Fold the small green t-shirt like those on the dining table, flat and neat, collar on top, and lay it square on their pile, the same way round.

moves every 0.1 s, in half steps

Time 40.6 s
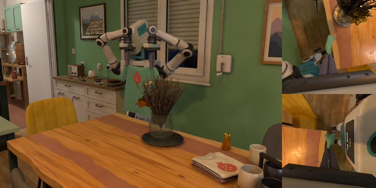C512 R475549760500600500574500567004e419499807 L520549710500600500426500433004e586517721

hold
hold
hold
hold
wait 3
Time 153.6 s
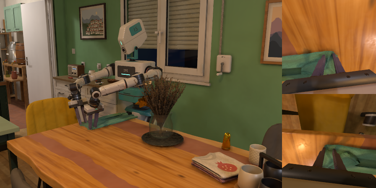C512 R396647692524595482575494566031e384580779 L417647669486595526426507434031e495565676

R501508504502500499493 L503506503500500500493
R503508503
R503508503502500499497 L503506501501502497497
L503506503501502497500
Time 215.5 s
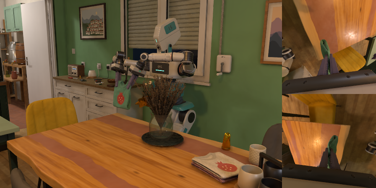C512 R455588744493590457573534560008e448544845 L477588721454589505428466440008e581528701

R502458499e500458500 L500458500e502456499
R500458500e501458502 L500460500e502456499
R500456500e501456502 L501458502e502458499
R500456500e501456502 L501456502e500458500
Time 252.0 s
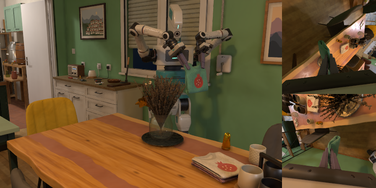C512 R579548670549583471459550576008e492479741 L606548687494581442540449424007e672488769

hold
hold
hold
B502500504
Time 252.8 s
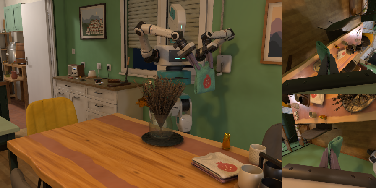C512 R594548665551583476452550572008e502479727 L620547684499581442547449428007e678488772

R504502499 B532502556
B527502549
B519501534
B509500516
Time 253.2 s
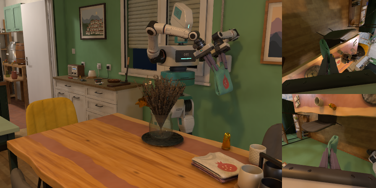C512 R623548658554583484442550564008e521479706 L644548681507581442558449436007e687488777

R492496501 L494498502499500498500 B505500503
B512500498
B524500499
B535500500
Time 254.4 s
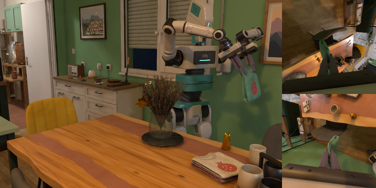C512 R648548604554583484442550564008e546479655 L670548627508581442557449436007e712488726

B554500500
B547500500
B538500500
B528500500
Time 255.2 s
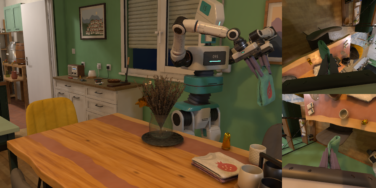C512 R658548584554583484442550564008e557479631 L680548607508581442557449436007e724488703

hold
hold
hold
hold
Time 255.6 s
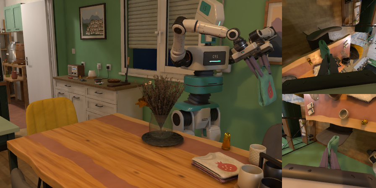C512 R658548584554583484442550564008e557479632 L680548607508581442557449436007e724488703

hold
hold
hold
hold
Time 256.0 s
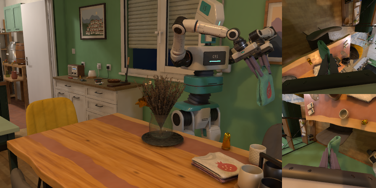C512 R658548584554583484442550564008e557479632 L680548607508581442557449436007e724488703

hold
hold
hold
B504500495
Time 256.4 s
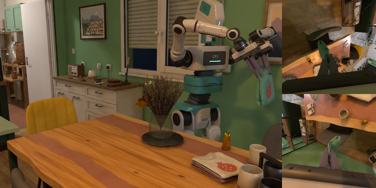C512 R658548584554583484442550564008e557479632 L680548607508581442557449436007e724488703

B515500485
B529499473
R500504494 L499504492 B541499462
B550498453
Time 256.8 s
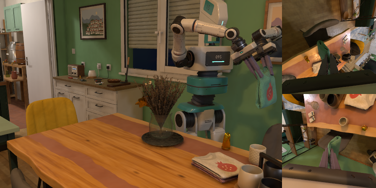C512 R650548568552583479448550569008e554479626 L674548588502581442551449431007e726488684

R497500497 B556497447
B560497443
L497500499 B561497442
B559497444
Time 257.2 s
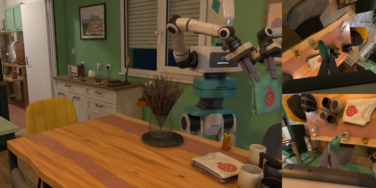C512 R633548542548583471460550576008e547479613 L660548558493581442540449424007e726488640

B554497449
B547498455
R501498504 B537498464
B525499476
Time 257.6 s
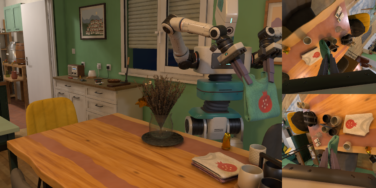C512 R613548519544583465471550582008e539479603 L642548532485581444528449419007e721488605

L503496503 B512500488
R504498505 L504496505
hold
hold
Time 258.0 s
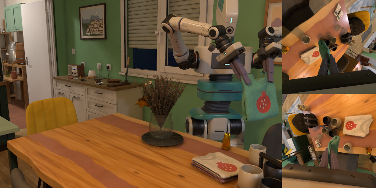C512 R612548519543583464472550582008e539479602 L641547531484581444527449419007e720488600

hold
hold
hold
hold
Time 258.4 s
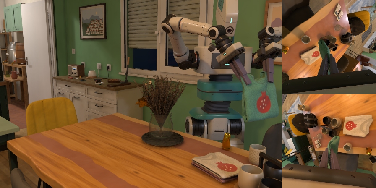C512 R612548518543583464472550582008e539479602 L641548530484581444527449419007e720488600

hold
hold
hold
hold
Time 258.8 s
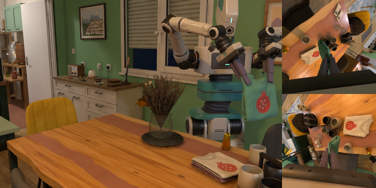C512 R612548518543583464472550582008e539479602 L641548530484581444527449419007e720488600

R487500494e487514494 L488500496500498500500
R474502485502498499500e475528487 L473500490503496501500
R464506480502496499500e472536484 L463504485
R462508481503496501500e472538486 L461508483500496500500
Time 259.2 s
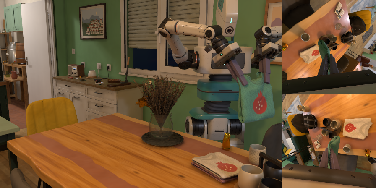C512 R606549515544583466470549582008e534484600 L635548528485582445529450418007e714488598

R462510481503496501500e476538485 L461510483500496500500
R459512478e478538484 L458512482503496501500
R458518476500496500500e483532487 L456518481
R459522478503496501500 L456520481501496502500
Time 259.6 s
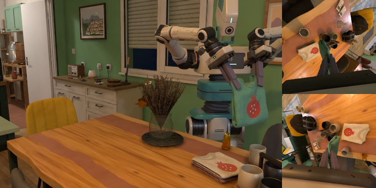C512 R597552510544584468468548581008e530492597 L626552524486583445532451419007e704489593

R462524479503498501500 L460524481501496502500
R464526480503498501500 L463526483503498501500
R467530482503498501500 L466530486503498501500
R469532483501498502500 L468530487
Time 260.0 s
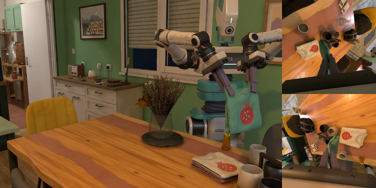C512 R589558506544585471466546582008e528498594 L618558520487584446534453419007e694493589

R472532486501500502500 L473532488501500502500
R477534489503500501500 L477534489503500501500
R480540490503500501500 L482540489503500501500
R482546491503500501500 L482546489
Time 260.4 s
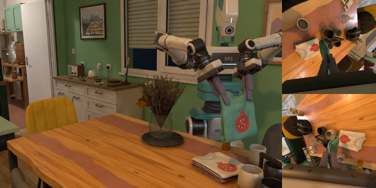C512 R584567503543586472465545582008e528503592 L613566517487584448535455418007e689498587

R485548492503500501500 L485548492501500502500
R487548494 L487548494503500501500
R489546493501500502500 L490546495
R492544494503500501500 L492546496503500501500
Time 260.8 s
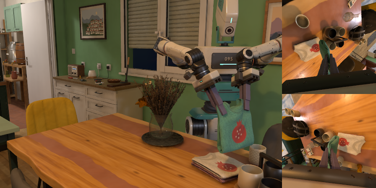C512 R581577501543586473464543583008e527508590 L610577516486585449535456417007e685504584

R495542497e506512492 L495542497
R497534499e504508494 L497534497
R498518501e501506497 L498518501
R500506500e501502497
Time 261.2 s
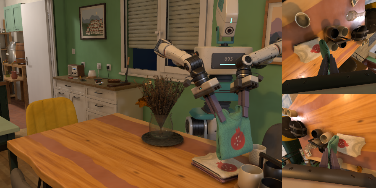C512 R581583501543587474464543583008e528511589 L609583515486585449536457417007e684508583

Re500500500 L500498500
hold
hold
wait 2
R501504497 L501506497500498500500
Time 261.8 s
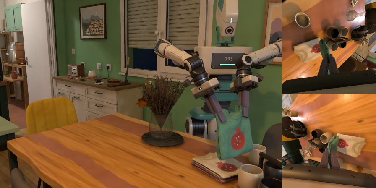C512 R581583501543587474464543583008e528511588 L609583515486585449535457417007e684508583

R504512492501498502500 L503514495500496500500
R505518490503496501500 L503518495
R505520490502496499500 L504518494501496502500
R505520490500496500500 L504520494
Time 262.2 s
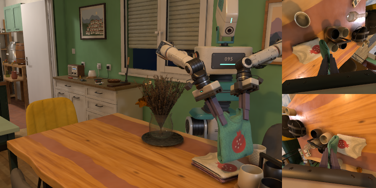C512 R582587499543587476462542583008e531514586 L610587514487585449538457418007e683510582

R506520492 L503520495500496500500
R504522492500498500500 L503522495
R502524493500496500500 L501524496502496499500
R502524493 L501524496
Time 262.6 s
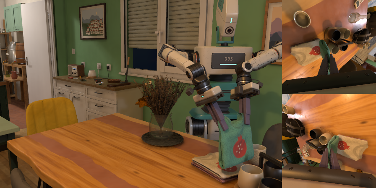C512 R583592497544587477460542581008e533518584 L610592513488585449540457419007e682513582

R503524495 L501524497
R502524499 L502524499
R499526503 L501526502e496506499
R497526503 L499524503
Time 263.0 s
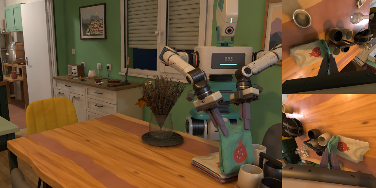C512 R583597497544587477460542581008e534521583 L611597513488585449540457419007e681515581

R497522503 L497522505
R496516508 L496518508
R494512513 L494512513
R489510518503502501500 L491508518501502502500
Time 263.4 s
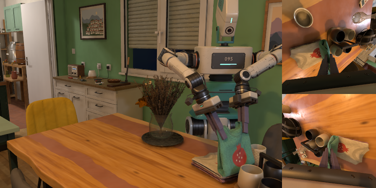C512 R582601498544587477460542581008e532522584 L610601514488585449541457419007e680516581

R487508523 L489508523503502501500
R487508525503502501500 L490508520503502501500
R489510523503502501500 L488510521503502501500
R490512520503500501500 L491512518503502501500
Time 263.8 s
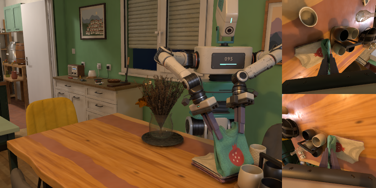C512 R579604504542588477461540583008e528521586 L607603519487586451540459418007e680517581

R492510520504502501500 L493512517503502501500
R491510518505502503500 L493510517504502501500
R493510517e488504508 L492510515
R492508515503500501500 L492510513503500501500
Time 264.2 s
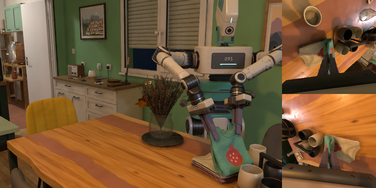C512 R578606507541589479461538584008e525521588 L606605522486587452539461417007e679517581

R494508513 L494508513
R496506508 L498504507503500501500
L501502502
hold
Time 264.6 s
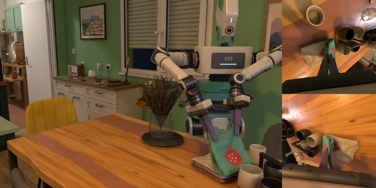C512 R576607509541589480461537584008e524521589 L605607524485587454539462416007e679518581

hold
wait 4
R501500502 L501500502
hold
R500500500 L500500500
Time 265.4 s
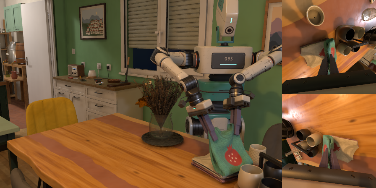C512 R577607509541589480461537584008e524521589 L605607524485587454539462416007e679518581

hold
hold
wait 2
Re508486498
Re515472495
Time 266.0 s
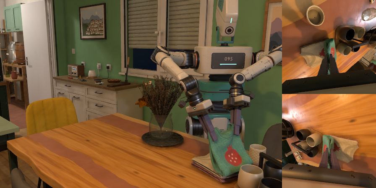C512 R577607509541589480461537584008e524520589 L605607524485587454539462416007e679518581

Re519470494
Re519474494
Re517478494
hold
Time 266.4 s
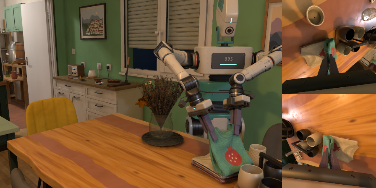C512 R577607509541589480461537584008e528514587 L605607524485587454539462416007e679518581

R500500500501502502500
hold
hold
hold
R497504505502500499500 L496504506501502502500
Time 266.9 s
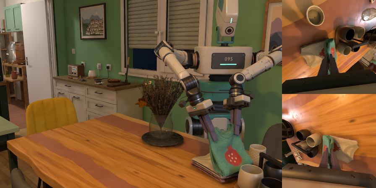C512 R577607509540589479461537584008e529514587 L605607524485587454539462416007e679518581

R493508511504500499500 L493508511
R492512513e487512504 L492512515503502503500
R492514515504500501500e485514507 L492514515
R491516518505500503500e489510506 L492516515504500501500
